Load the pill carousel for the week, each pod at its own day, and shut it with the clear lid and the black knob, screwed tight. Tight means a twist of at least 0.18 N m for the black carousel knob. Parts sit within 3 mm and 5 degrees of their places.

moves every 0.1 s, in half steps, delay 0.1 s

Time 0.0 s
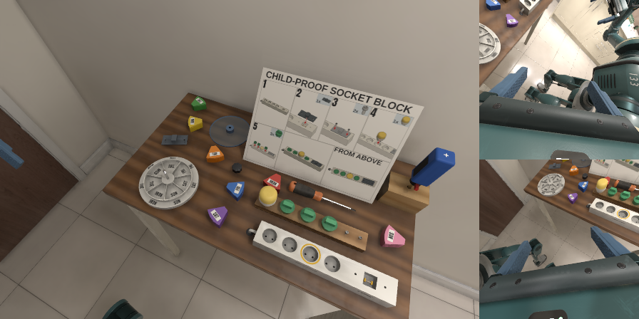C555 R491599233474566571595503532110e511621147 L396584297564563457483456412110e314606306

hold
B503502500
B509507501
B518513501
B528520502
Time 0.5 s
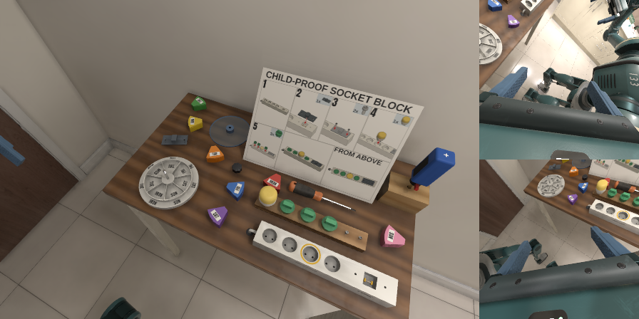C555 R492599238474566571595503532110e511621152 L396584302564563457483457411110e314606310

B536526502
B541530503
B545533503
B547535503
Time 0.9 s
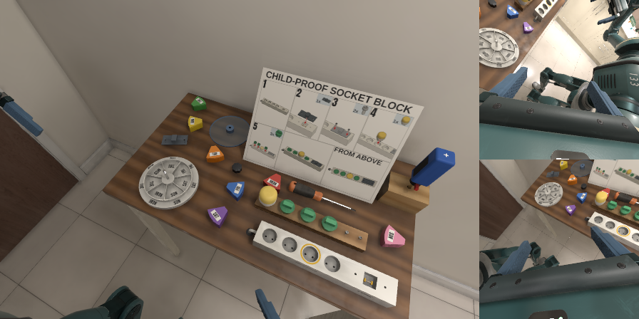C555 R492599260474566571595503533110e512621174 L397584323565563457484457411110e314606331

B548535503
B546533503
B542531503
B537527502
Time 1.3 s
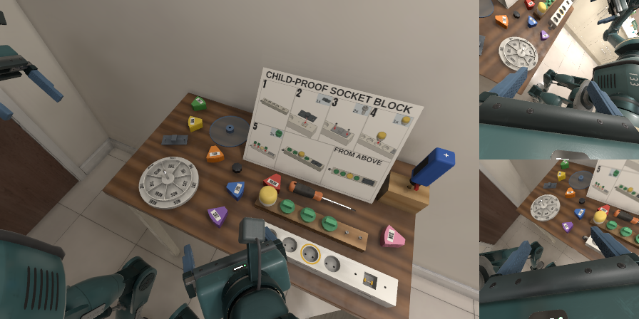C555 R493599283473566570594503533110e513621193 L397584345565563458485456411110e314606349

B531522502
B522516502
B513510501
hold
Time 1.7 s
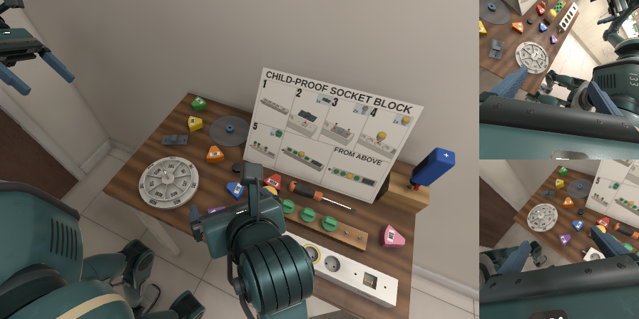C555 R493600299473566570594503534110e514621213 L397585361565563458485456411110e314606367

hold
hold
hold
hold
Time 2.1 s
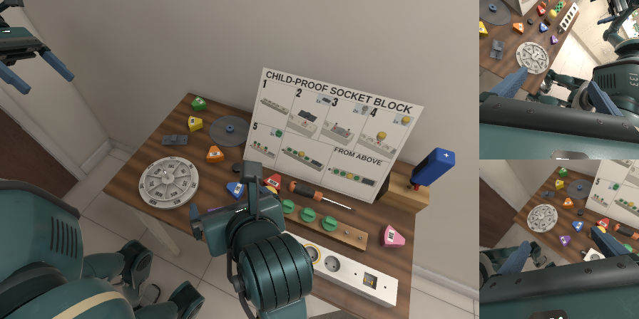C555 R493599298473566570594503534110e514621212 L397584360565563458485456411110e314606367

R514506495497508500500 L508506511503498500500
R531512488496518498500 L519514523504496499500
R555526478493532497500 L534526542507494500500
R576538469490544497500 L546538558512490499500
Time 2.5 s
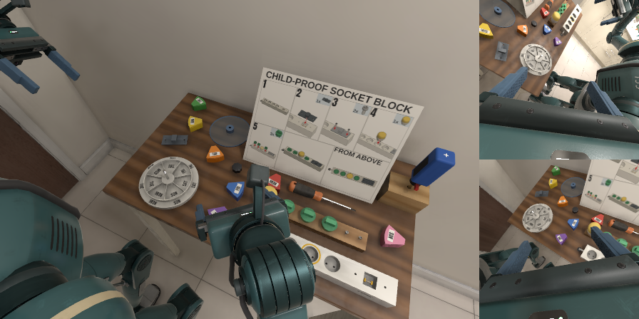C555 R498601297480568571597503525110e513622211 L399586364566564461487458410110e314606367

R588548465490552497500 L553548568513488501500
R593552462490556497500 L556554573513488501500
R595556458489556498500e461536479 L557558575516488501500
R595558458487556499500e465530481 L557558575516488501460
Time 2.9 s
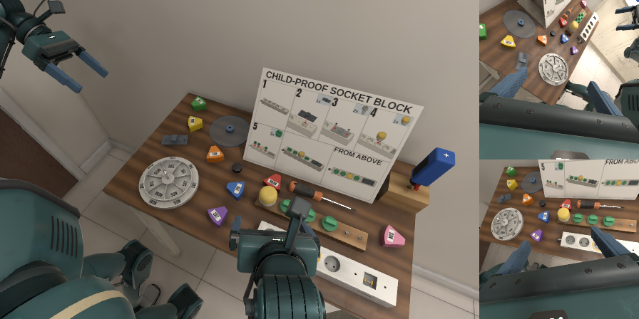C555 R516612288508573568599502486110e505628204 L411597378568567472494467406110e320608371

R592560457488556501500 L556558573514488502460
R592562457490556502500 L557558575514488502461
R589562457490556502500 L556560573512488504500
R588564458490554502500 L556560573512488504500
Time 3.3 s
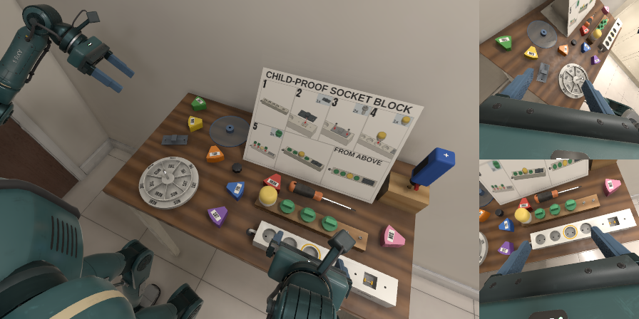C555 R538626278534579552583501444110e497634200 L424611396568571485503477403081e332614374

R582562460492550503500 L555560574513488505500
R571560462495546503500 L553560572513488505500e555520508
R554546472495536503500 L555562571513488505500
R533530484496522501500 L554562570512488506500
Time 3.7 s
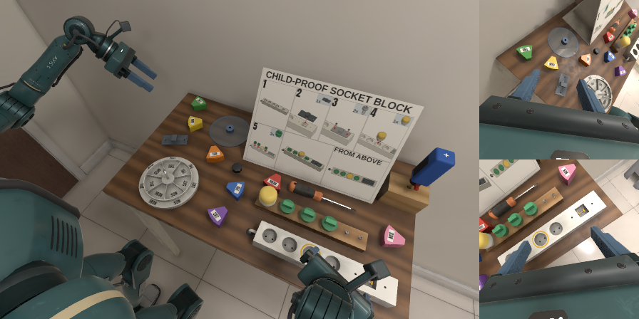C555 R553638270545582535560501420110e495636199 L436624411566575497511486402069e343618376

R517514493497510500500 L552562571512490506500
L552564571509490506500
R500500500 L552564571509490506500
L550564568509490506500
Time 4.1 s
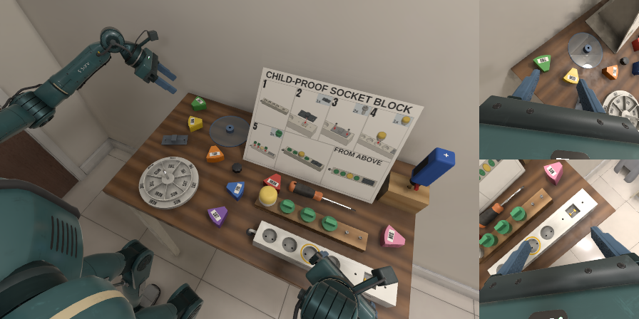C555 R555640269547582532556500417110e495636199 L447638426562578507518494402069e357618378

L545562557509490506500
L539556546508492504500
L526540530505494504500
L516526516
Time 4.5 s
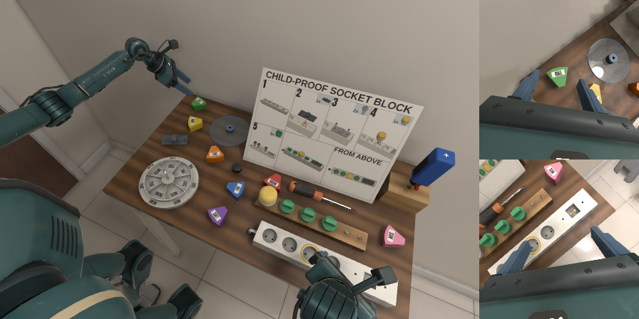C555 R555640269547582532556500417110e495636199 L455649435559580513523499403069e367618378

L506512505
hold
hold
hold
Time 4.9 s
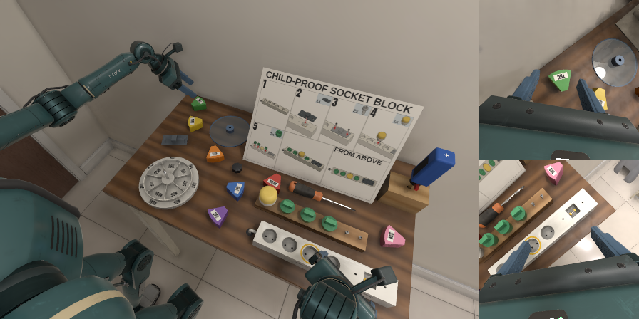C555 R555640269547582532556500417110e495636199 L456651436558580514524500403069e370618377

L503510500
L504520499
L508532497
L508538497
L510540498500498500500
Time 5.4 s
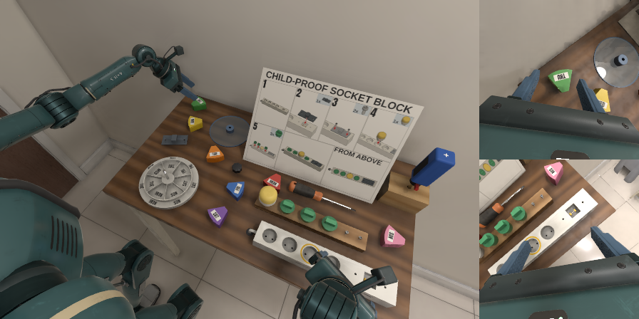C555 R555640269547582532556500417110e495636199 L457656436558580514524500403069e371619376

L512534499
L511530502
L510526503
L508520501
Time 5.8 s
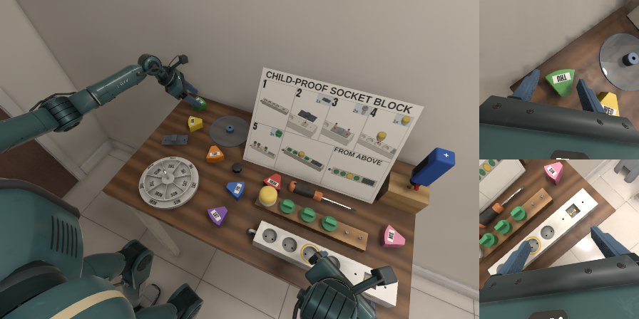C555 R555640269547582532556500417110e495636199 L459662436558580515525500403069e373621375

L506514501
L503508500
hold
hold
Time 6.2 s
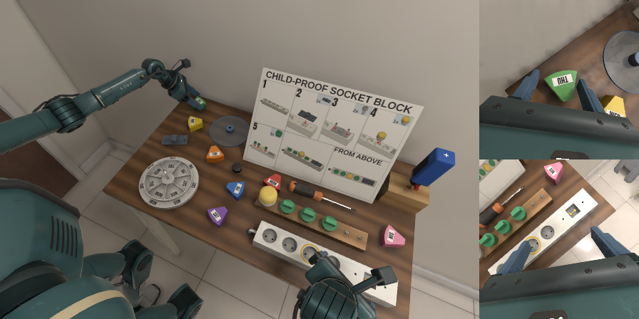C555 R555640269547582532556500417110e495636199 L460666436558580515525500403069e375621375

L502498499500500500482
hold
L500500500
hold
hold
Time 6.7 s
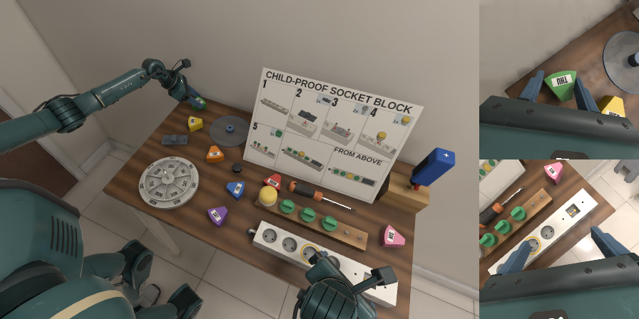C555 R555640269547582532556500417110e495636199 L461666436558580515525500403053e375621375

hold
L500492500
L499482496500498500500
L496462483500494500500
L490450465500488500500e461516500
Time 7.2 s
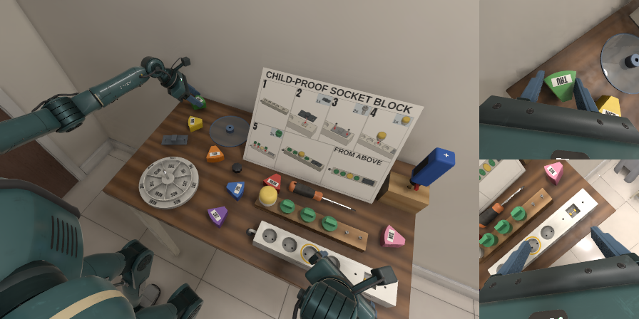C555 R555640269547582532556500417110e495636199 L460662434558580516527500404053e373621375

L485446444500480500500
L480454423500474500500
L477468408500470500500
L476484400498466501500
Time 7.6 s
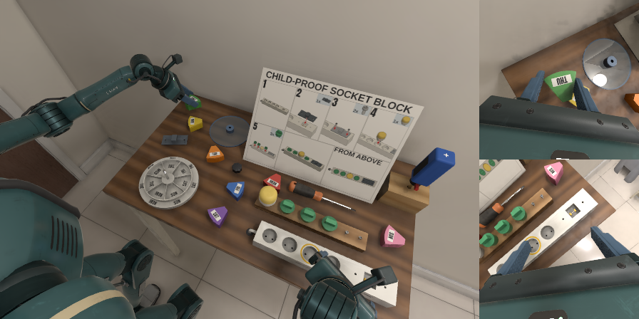C555 R555640269547582532556500417110e495636199 L456652419554579527544500410053e360626373

L476498397498464501500
L475504395498464501500
L474508394498464501500
L474510394500464500500e506542467
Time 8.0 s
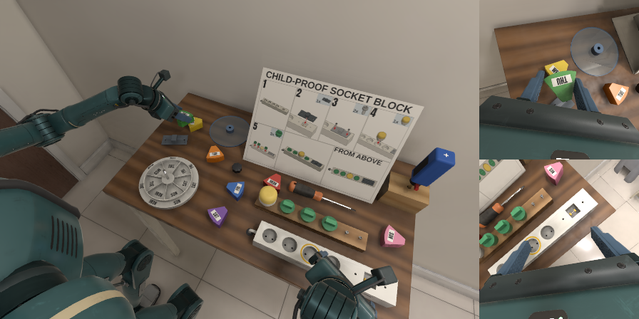C555 R555640269547582532556500417110e495636199 L451651396545580540566500425053e355633369

L476512397500466500500e513532474
L475512395498466501500e519510492
L475514398498466501500e526494506
L475516402498466501500e536490509
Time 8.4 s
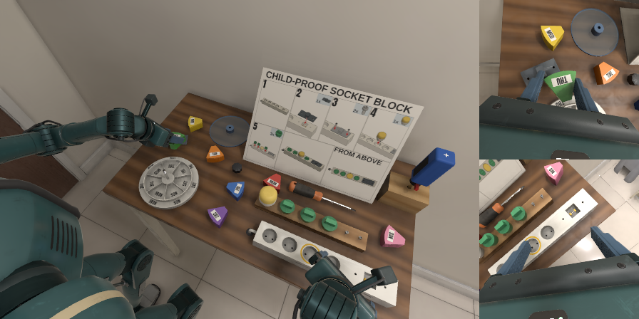C555 R555640269547582532556500417110e495636199 L446653377536580549581499441053e357637365

L481518421500474503500e537486511
L488520445501482502500e531482513
L493518473e518484512
L499512491498496501500e507488510
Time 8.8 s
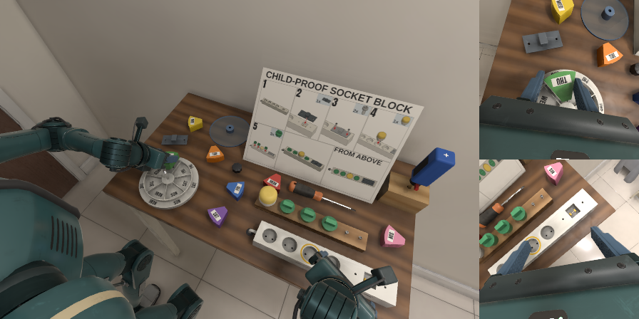C555 R555640269547582532556500417110e495636199 L442657362527579555590500456053e364634368

L499506498
hold
hold
hold
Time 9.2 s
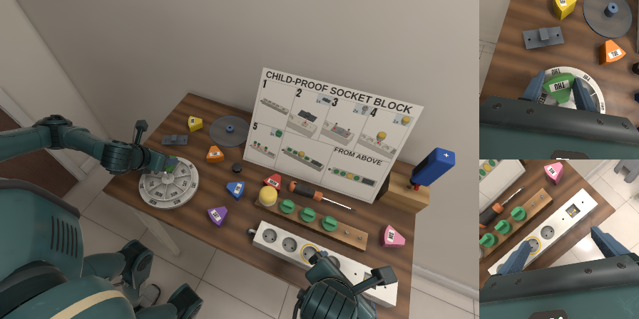C555 R555640269547582532556500417110e495636199 L442658362526580554590500456051e364633369

hold
hold
L500500500500500500515
hold
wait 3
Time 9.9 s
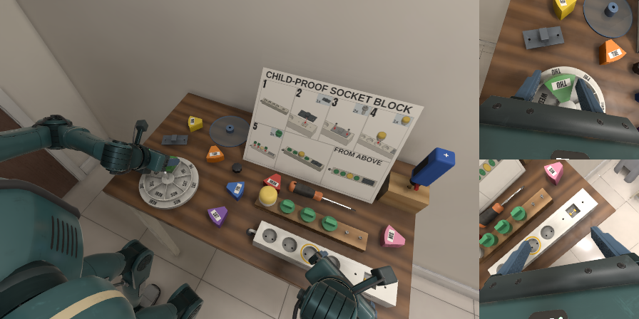C555 R555640269547582532556500417110e495636199 L442658362526580554590500456066e364633369

hold
L499502498505500504500
L499504498507498507500e520492503
L499508496511496512500e531484510
L498510494513496515500e539480510
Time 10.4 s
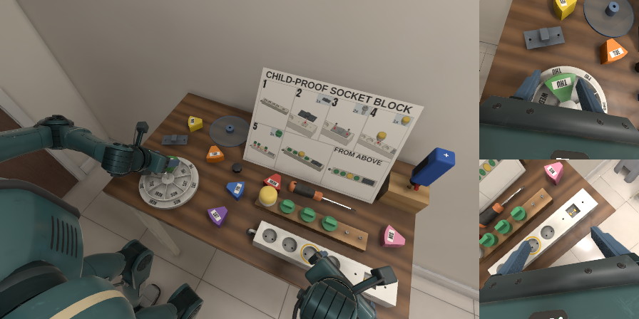C555 R555640269547582532556500417110e495636199 L441658362523579557590504457066e368631370

L498508494512496514500e536482506
L498506497509498509500e525484504
L500502497505498504500
hold
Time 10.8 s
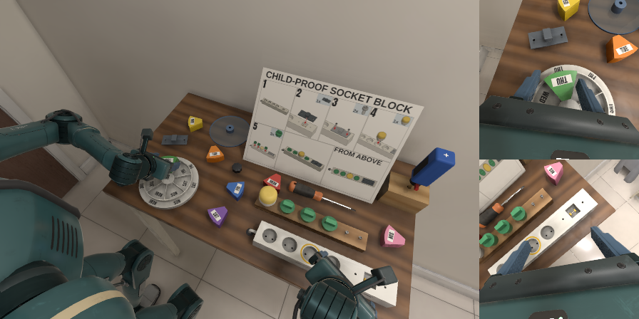C555 R555640269547582532556500417110e495636199 L441660361516576564590515460066e373629371

L500500500
L500500500500500500483
hold
hold
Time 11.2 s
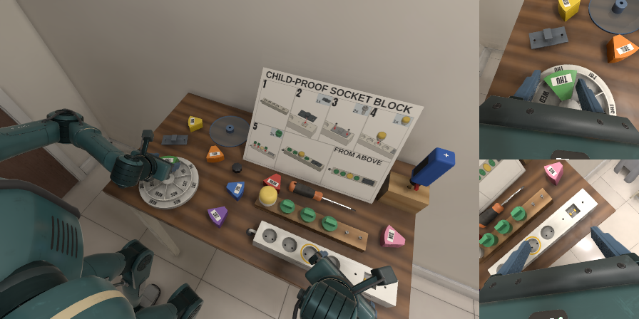C555 R555640269547582532556500417110e495636199 L441660360515575565591516461057e374628371

hold
hold
L500500500500502500495
hold
hold
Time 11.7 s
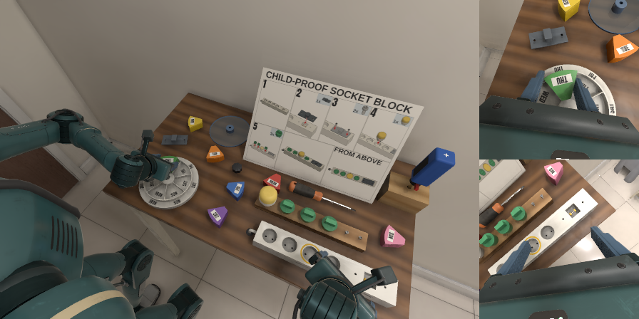C555 R555640269547582532556500417110e495636199 L441660360515575564590516460053e374628371

L500498500490500500500e495484511
L501496502480500499500e489472520
L501496504472500498500e480466524
L502494503466502497500e474466526
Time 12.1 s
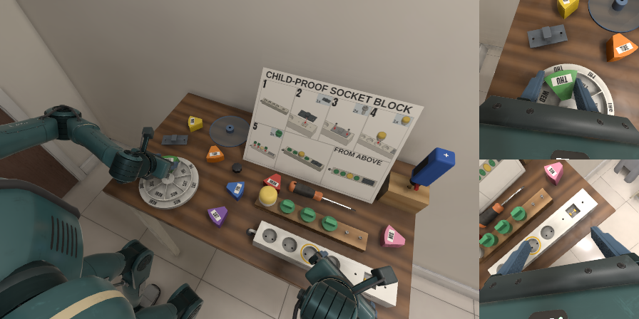C555 R555640269547582532556500417110e495636199 L441660361516579559590513459053e373625373

L501494502469502497500e473466524
L500494500476502497500e479468519
L502496499486500498500
hold
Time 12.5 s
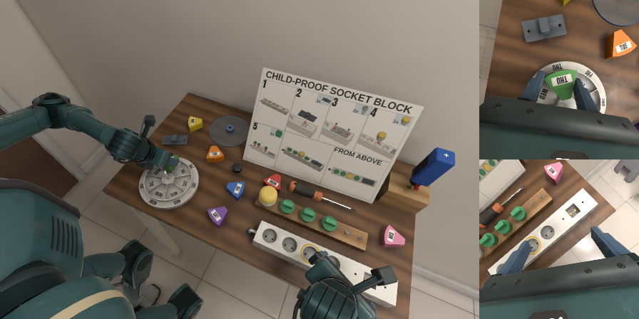C555 R555640269547582532556500417110e495636199 L441659361518590539590501456053e367618378

L500500500
hold
L498500501500500500490
L498502501e500492503
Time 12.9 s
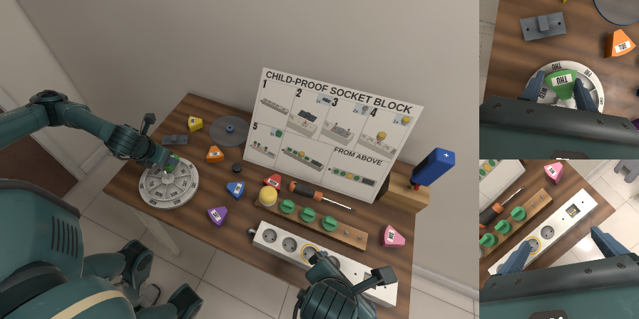C555 R555640269547582532556500417110e495636199 L441658361518591538590501456053e367618378

L498504501e501486504
L500506500e503484505
L500508500e501488504
L500510500e501496502
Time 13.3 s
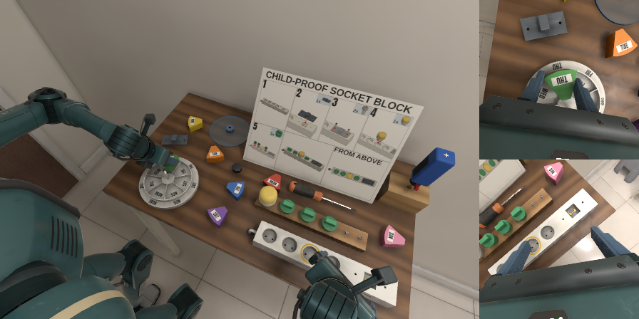C555 R555640269547582532556500417110e495636199 L441660361518591539590501457052e367615379

L500512500
L500512500
L500510500
L501508502
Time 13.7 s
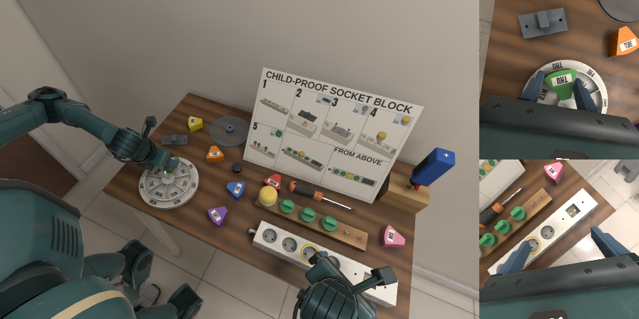C555 R555640269547582532556500417110e495636199 L441662361518591538590501457052e367616379

L501506502500500500514
L498504501500500500504
hold
L500500500
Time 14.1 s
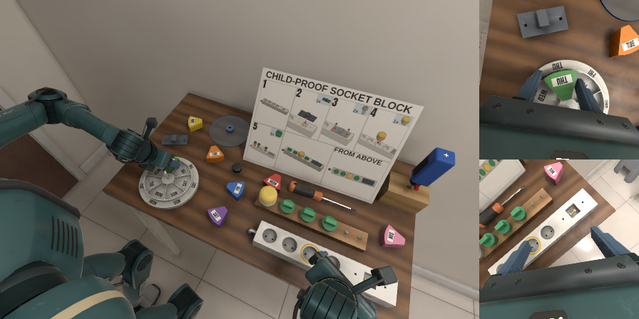C555 R555640269547582532556500417110e495636199 L441663361518591538590501457058e367616379

hold
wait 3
L500494500
L500484500
L502468503500498500500
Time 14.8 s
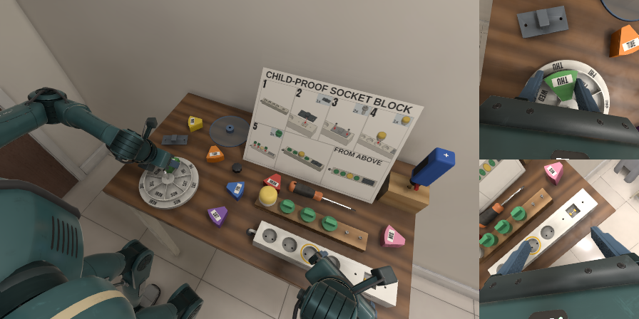C555 R555640269547582532556500417110e495636199 L441662361518591538590501456056e367615379

L506456513502494499500
L514452534504486499500
L524458559506478498510e523464508
L536470582509468496500e531466505
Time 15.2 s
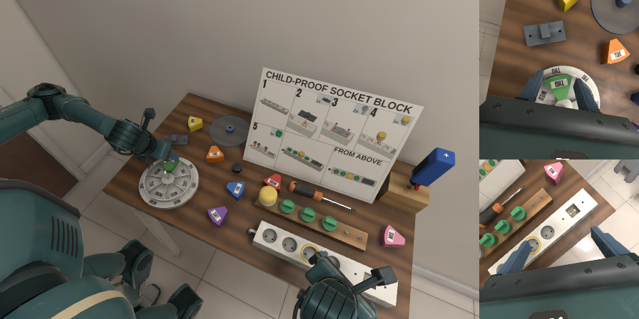C555 R555640269547582532556500417110e495636199 L443653366515590541593501463058e370610380

L545482598512462496500e539478500
L546494604513460498500e547476497
L544502601513462498500e551468496
L538512593512466496500
